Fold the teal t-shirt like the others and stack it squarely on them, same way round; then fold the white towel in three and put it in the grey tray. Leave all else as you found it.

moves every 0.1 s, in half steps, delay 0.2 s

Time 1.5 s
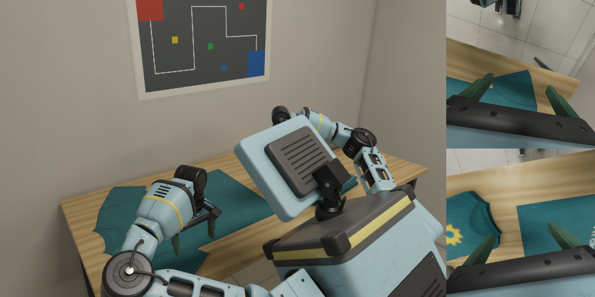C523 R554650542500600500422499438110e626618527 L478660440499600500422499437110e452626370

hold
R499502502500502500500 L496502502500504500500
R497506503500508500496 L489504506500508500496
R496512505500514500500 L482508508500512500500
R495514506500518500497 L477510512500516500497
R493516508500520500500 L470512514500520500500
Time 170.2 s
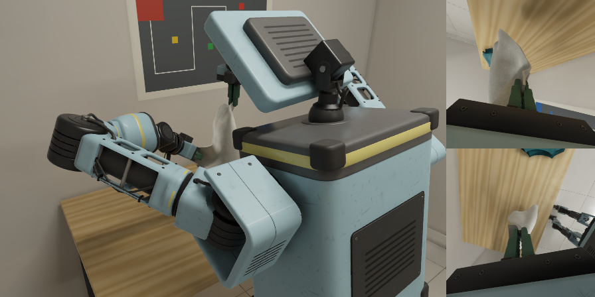C523 R508579519495599509585509448006e586543509 L478617500546566560426492566003e430560397

R498524509497514500500 L477492490482506518500
R499524507497512500500 L477488490482506518500
R499526507497512497500 L479488490480506517500
R499524507497512497500 L479486490480506517500
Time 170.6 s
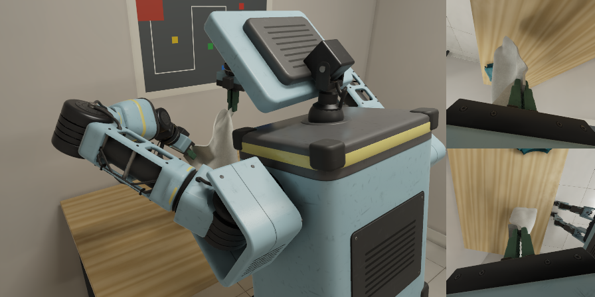C523 R508583521496600508580508440006e585546510 L473615498539578549429491570003e434553399

R498524506496512499500 L479486490480508520500
R498526506497512500500 L477484490480508520500e516490519
R499526507497512500500 L478484492480506517500
R498526506496512499500 L479484490480506517500
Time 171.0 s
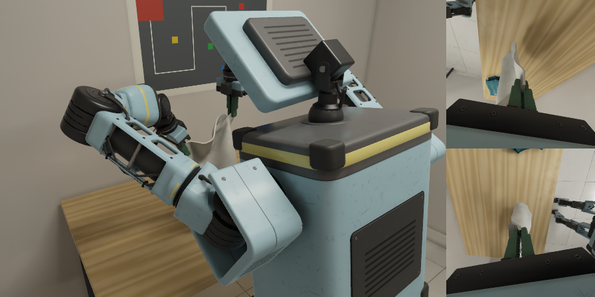C523 R507589522498600505574505433006e584548511 L468611496529589535434493575003e438549403

R498528506496512499500 L479482490482506518500
R498528506497512500500 L481480492482506518500
R499526507498514499500 L481478492482506518500
R499524507497512497500 L482480493482506518500
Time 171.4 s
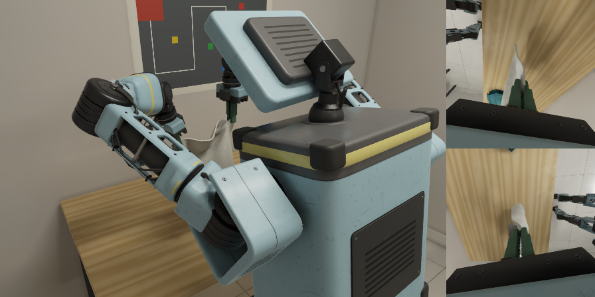C523 R507595523499600503567503426006e584551513 L463607494518596520438495578003e443546408

R497522503497510500500 L484482494484506515500
R497520503497508500500 L488484495487506512500
R499518504498508499500 L491486495488504511500
R499514502498506499500 L493488496489502509500e521490515
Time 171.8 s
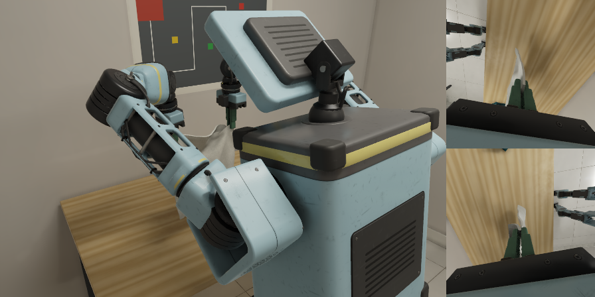C523 R507601525500600501560501420006e583553513 L460603492506600506442499581003e448543413

R499510502498504499500 L494490498492502506500e518490510
R500506500 L497494497496502505500
hold
R500500500 L500500500
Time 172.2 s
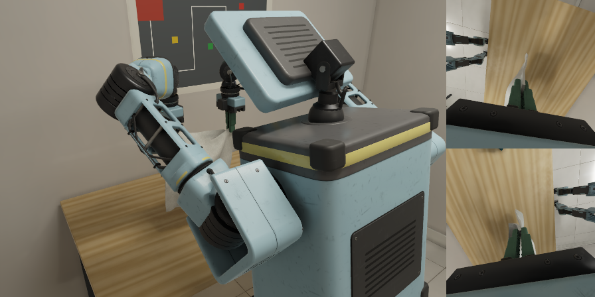C523 R506603525500600500557500418006e582555514 L458601492501600500443500582003e451541415

hold
hold
hold
hold
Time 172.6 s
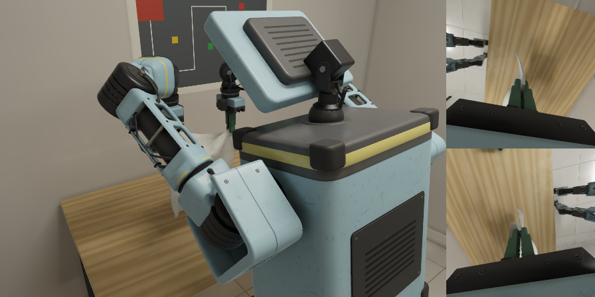C523 R506604525500600500557500418006e582555514 L458601492500600500443500582003e451541415

hold
hold
hold
hold
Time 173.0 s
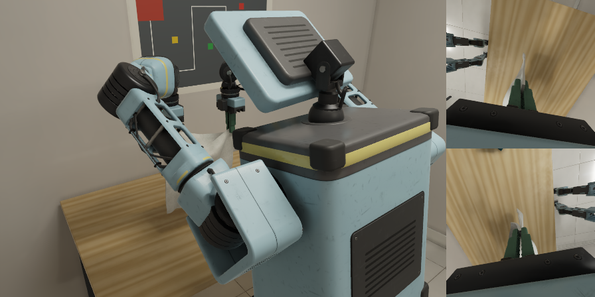C523 R506603525500600500557500418006e582555514 L458601492500600500443500582003e451541415

hold
hold
hold
hold
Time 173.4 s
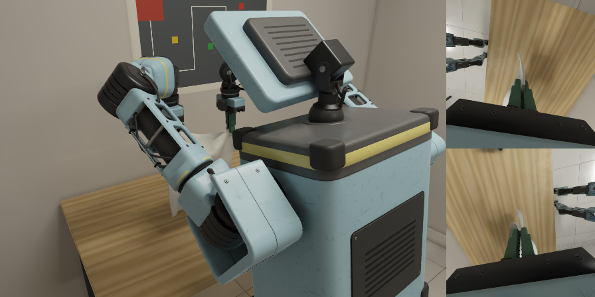C523 R506603525500600500557500418006e582555514 L458601492500600500443500582003e451541415

hold
hold
hold
hold
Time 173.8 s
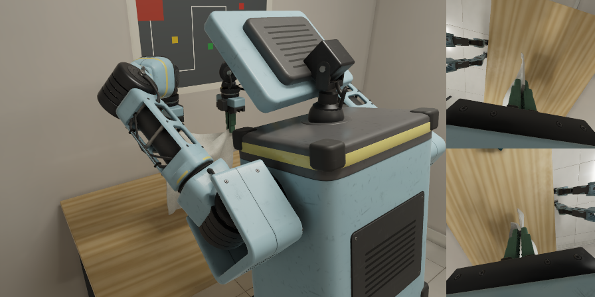C523 R506603525500600500557500418006e582555514 L458601492500600500443500582003e451541415

hold
hold
hold
hold
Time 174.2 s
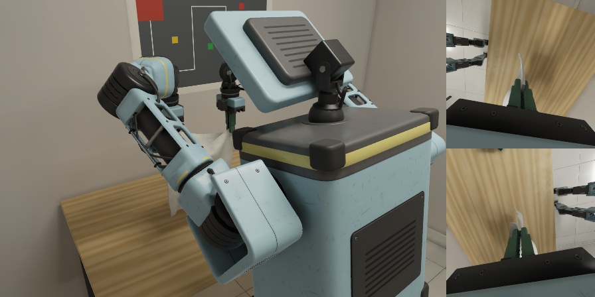C523 R506603525500600500557500418006e582555514 L458601492500600500443500582003e451541415

hold
hold
hold
hold
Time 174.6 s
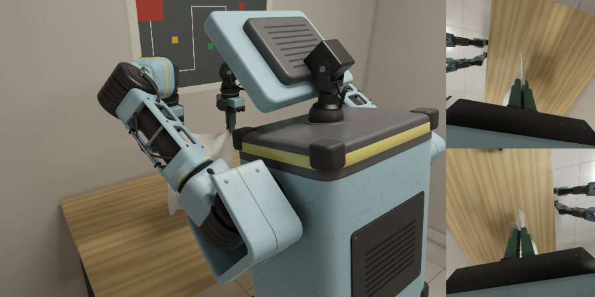C523 R506603525500600500557500418006e582555514 L458601492500600500443500582003e451541415

hold
hold
hold
R499510502 L499510502498502499500e482526506
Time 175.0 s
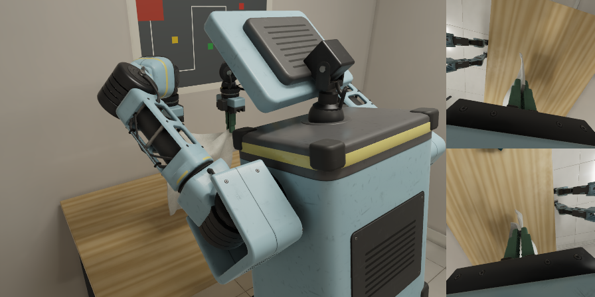C523 R506603525500600500557500418006e582555514 L458601492500600500443500582003e451541415

R497530503497500500500e499530520 L500532503497502497500e451572514
R497550503496500499500e498556536 L497554503495500496500e432610521
R499558504e500568540 L495558503e435622521
R500544500e502558531 L499544502e452608516
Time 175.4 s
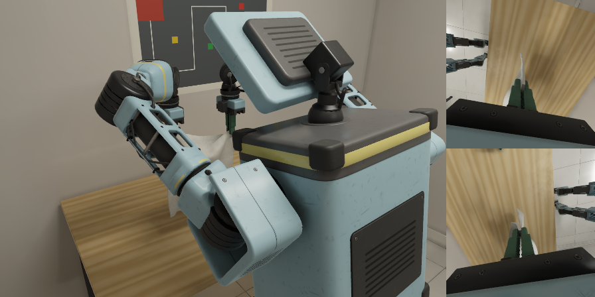C523 R506609525501600498557498418006e582562518 L458606492501600498443502582003e442556418

R501526498e500540521 L503526497e471574512
R503526497e498538517 L504526495e478562513
R501526498e498540517 L501526498e481560513
R500530500e498548517 L500532500e481572516
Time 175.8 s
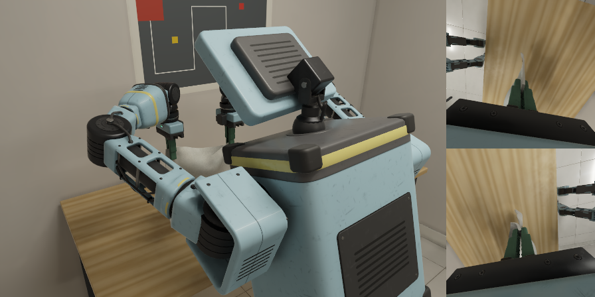C523 R506619526501600498557498418006e582573524 L458615492502600498443502582003e434575420

R500530500e498552517 L500532500e484578518
R501528498e498550514 L501528498500500503500e487574518
R501526498503500500500e498550514 L503524497e492576519
R501520498503500500500e497548513 L503522497502502501500e495576522
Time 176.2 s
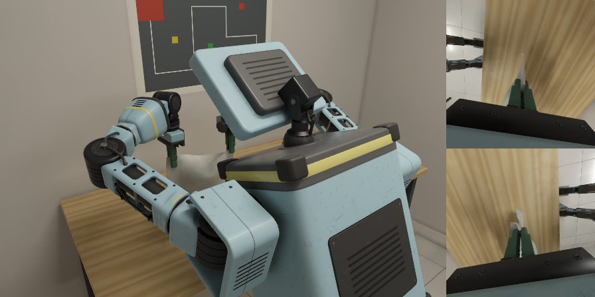C523 R506626525501600498557498418006e582584527 L458623492501600499443502582003e430591424

R500506500502500501500e498536509 L501508498e499558520
R501500498e499522504 L500500500500500500500e502530513
R501496498e500504500 Le503508505
hold
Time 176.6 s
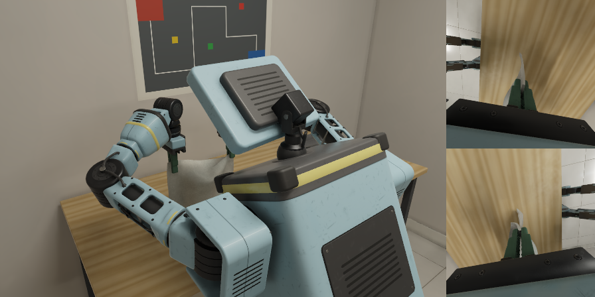C523 R506629525500600499557499418006e581592529 L458626492501600499443501582003e430604428

hold
hold
hold
R500502500
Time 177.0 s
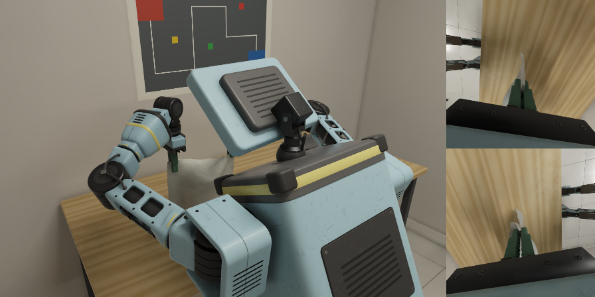C523 R506628525500600500558499418006e581591529 L458625492500600500443501582003e430604428

hold
L498502499
R503502503502502501500 L497502497
R505502504e511488499 L495502496e494492489
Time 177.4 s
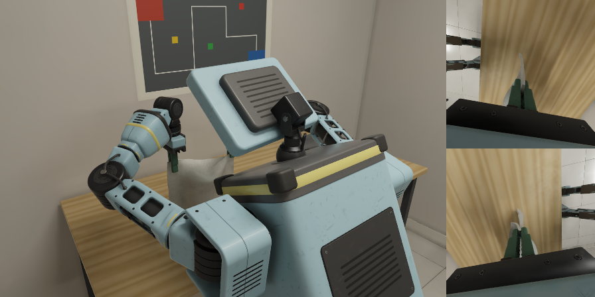C523 R506628525500600500558499418006e581591529 L458625492501600500443501582003e430604428

R506502505e511484496 L494502495e495486488
R507502504e510488498 L494500495e493486484
R507502504 L494502495500500500500e493488486
R505502504 L495502496e497488492
